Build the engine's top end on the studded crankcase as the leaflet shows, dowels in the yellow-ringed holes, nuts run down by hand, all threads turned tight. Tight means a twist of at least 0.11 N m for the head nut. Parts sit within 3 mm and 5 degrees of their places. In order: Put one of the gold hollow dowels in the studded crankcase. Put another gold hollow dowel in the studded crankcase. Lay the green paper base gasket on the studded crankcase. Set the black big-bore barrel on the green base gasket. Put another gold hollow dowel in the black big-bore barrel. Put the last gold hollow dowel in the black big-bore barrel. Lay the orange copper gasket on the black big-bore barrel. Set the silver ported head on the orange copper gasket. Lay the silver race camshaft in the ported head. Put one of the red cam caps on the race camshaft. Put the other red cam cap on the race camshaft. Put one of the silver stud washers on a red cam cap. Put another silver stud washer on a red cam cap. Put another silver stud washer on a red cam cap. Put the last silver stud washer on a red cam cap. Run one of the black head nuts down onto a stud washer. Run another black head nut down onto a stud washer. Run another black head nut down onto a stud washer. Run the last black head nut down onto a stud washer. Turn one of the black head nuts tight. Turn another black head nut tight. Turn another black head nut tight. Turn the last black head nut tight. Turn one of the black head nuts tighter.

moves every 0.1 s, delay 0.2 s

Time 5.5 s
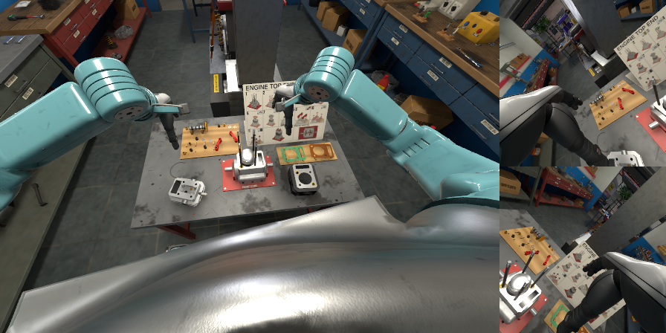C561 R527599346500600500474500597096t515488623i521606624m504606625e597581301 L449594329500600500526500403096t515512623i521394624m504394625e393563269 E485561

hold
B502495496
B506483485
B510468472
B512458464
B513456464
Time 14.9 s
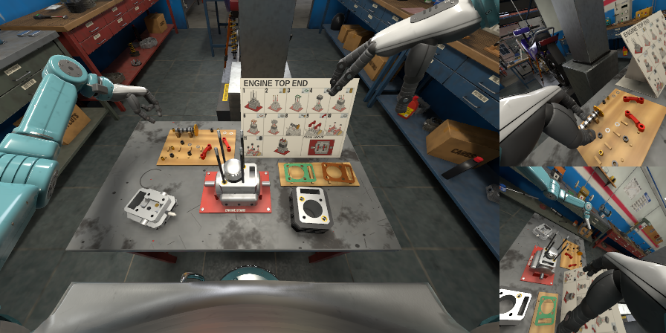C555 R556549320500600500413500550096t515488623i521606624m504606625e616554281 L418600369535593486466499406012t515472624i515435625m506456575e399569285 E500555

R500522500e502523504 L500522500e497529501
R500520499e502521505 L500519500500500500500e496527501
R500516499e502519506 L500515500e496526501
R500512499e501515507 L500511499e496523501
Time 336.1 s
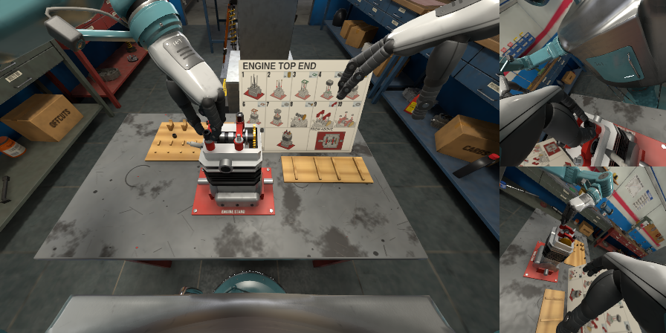C555 R556546312500600500413500550096t516488623i521605624m504606626e629527261 L483557305500600500415501552007t517469624i516440625m507455562e403529292 E500555

L490500506500481500500t499500500i499498500m500501505
L487500487500481500500i499497500m500503506
L492499473500481500500t498501500m499500506
L507500476500481500500m500500503e487488486
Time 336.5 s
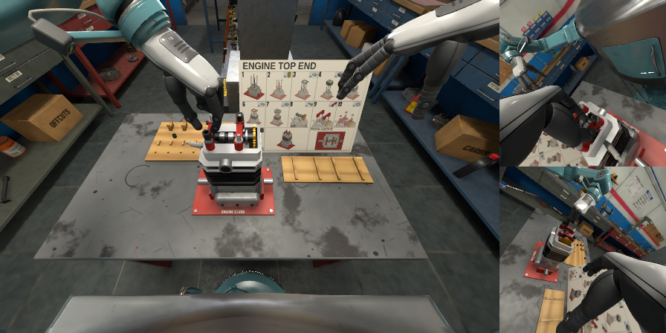C555 R556546312500600500413500550096t516488623i521605624m504606626e629527261 L481557308500600500404500527007t517469624i516438625m507456565e399528289 E500555

L519500492500481500500i501505499m500500502
L515500514500482500500i500502500m500500502
L502501528500482500500i500501500
L486500521500481499500m500500502
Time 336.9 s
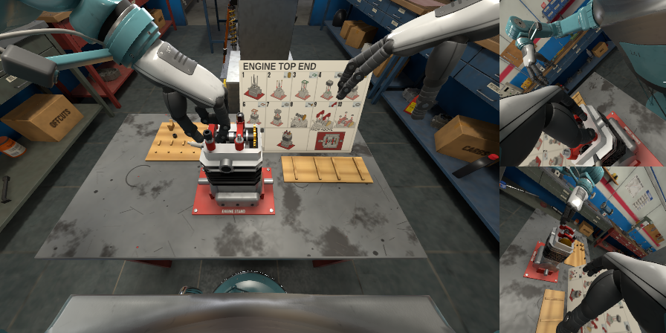C555 R556546312500600500413500550096t516488623i521605624m504606626e629527261 L485557304500600500400500496010t518472624i515436625m507457570e394523284 E500555

L479500505500481499500t493494499m500500502
L489500482501481500500t498497500m500500502
L505499471501481500500t500499500m500500502e496483488
L518500484499481500500m500500502e511480502
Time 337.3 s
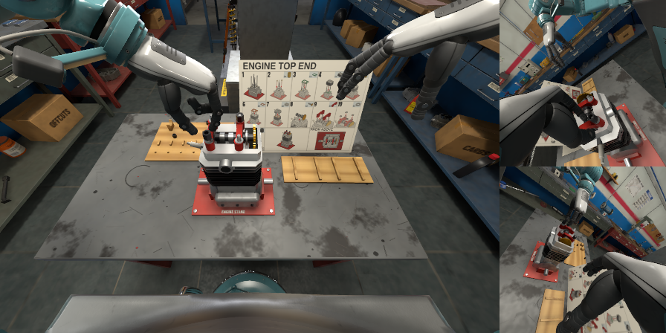C555 R556546312500600500413500550096t516488623i521605624m504606626e629527261 L480557306501600501406501467009t514470624i515435625m507457572e389522278 E500555

L521501504499481500500e518481510
L505500520500481500500
L486500524500482500500
L477500511500481500500
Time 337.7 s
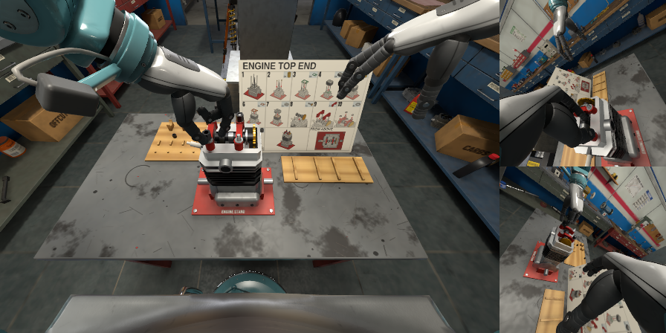C555 R556546312500600500413500550096t516488623i521605624m504606626e629527261 L485557305500600500419500442010t518472625i515436625m507457573e393515280 E500555

L480500493500481500500t495495499
L501500479501481500500
L520500479501481501500t500499500
L525501496499481501500
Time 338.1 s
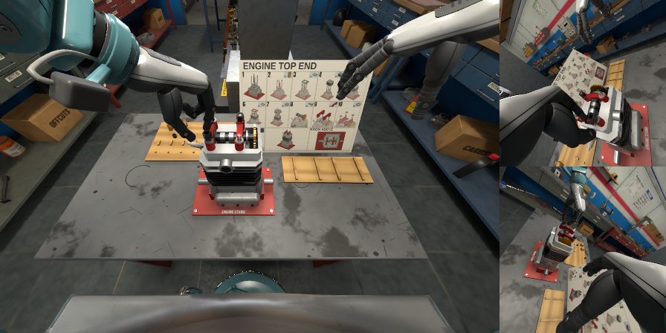C555 R556546312500600500413500550096t516488623i521605624m504606626e629527261 L480557304501600501438501421009t515470624i515434625m507457574e391512276 E500555

L516501513499481500500
L493500519500481500500e509491501
L474500514500482500500
L475499497501481500500t497499500
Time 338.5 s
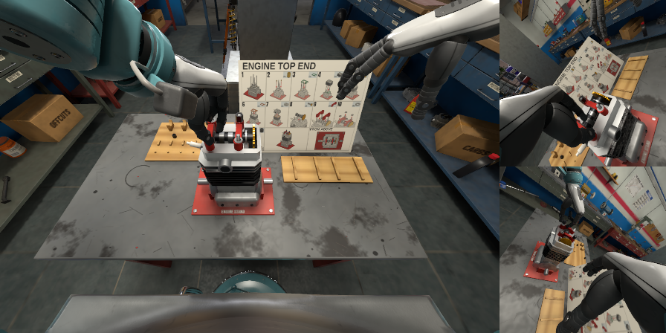C555 R556546312500600500413500550096t516488623i521605624m504606626e629527261 L486557306500600500460500408008t515470624i515436625m507457574e401506281 E500555

L488500483501481500500t495495499
L513500482500482500500t499498499
L529500493500483500500
L524501509499489500500
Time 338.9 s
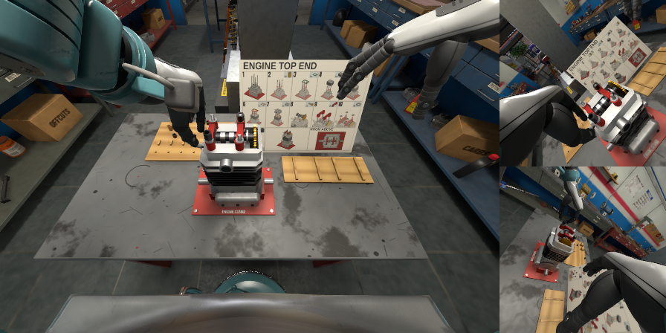C555 R556546312500600500413500550096t516488623i521605624m504606626e629527261 L479557303500600501487501401008t515470624i515436625m507457574e401502278 E500555

L507501518t500501500e510499505
L484500515
L471500504
L477501489t497499500
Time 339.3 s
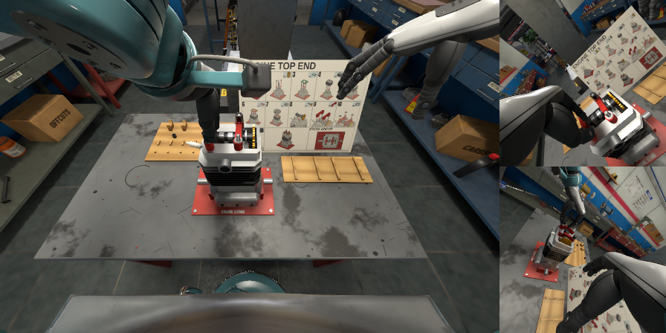C555 R556546312500600500413500550096t516488623i521605624m504606626e629527261 L485557307500600500501500400008t515470624i515436625m507457574e413498283 E500555

L492500481t495494499
L515500485t499498500
L529500496
L523501510
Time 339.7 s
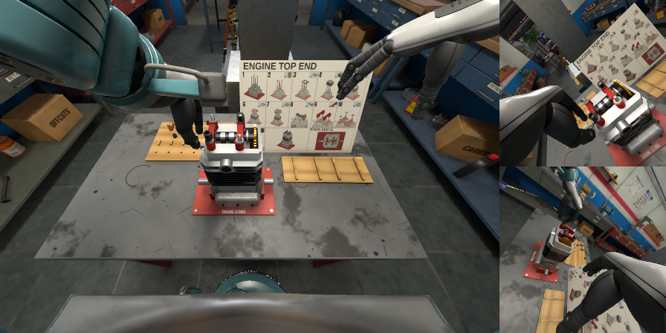C555 R556546312500600500413500550096t516488623i521605624m504606626e629527261 L481557302500600501500501400009t515470624i515435625m507457574e408498280 E500555

L507501519i501506499e506502504
L485500515
L472499504
L477500490
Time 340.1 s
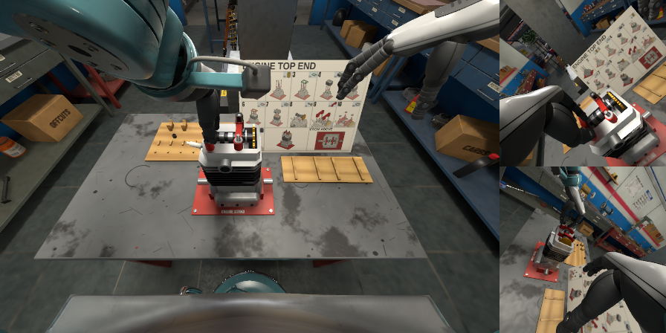C555 R556546312500600500413500550096t516488623i521605624m504606626e629527261 L484557307500600500500500400010t518471625i515436625m507457574e411498282 E500555

L491501481t495495499
L515500485
L529499496t500499500
L524500510i500501500
